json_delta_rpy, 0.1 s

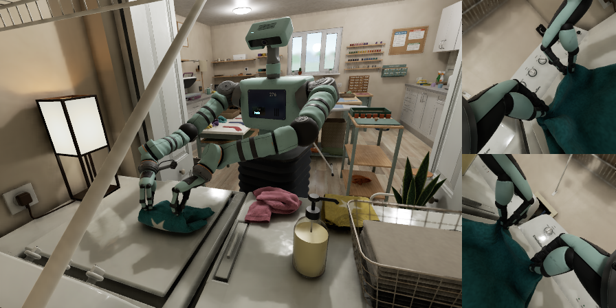R 682 -98 85, 30 25 -92, 72 58 38, 0, tips 13 33 105, 17 45 106, 4 46 105. L 649 -3 84, 38 -4 -93, -92 10 -38, 0, tips 10 -37 104, 18 -39 105, 3 -49 105. Base. Camera 1011 471 470, -75 -56 -35, -58 82 -6

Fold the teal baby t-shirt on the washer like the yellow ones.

{"right": {"position": {"x": -7.7, "y": -3.0, "z": 0.3}, "rotation": {"roll": 0.0, "pitch": 0.0, "yaw": 0.2}}, "left": {"position": {"x": -8.0, "y": -3.5, "z": 0.5}, "rotation": {"roll": 0.3, "pitch": 0.0, "yaw": 0.0}}}
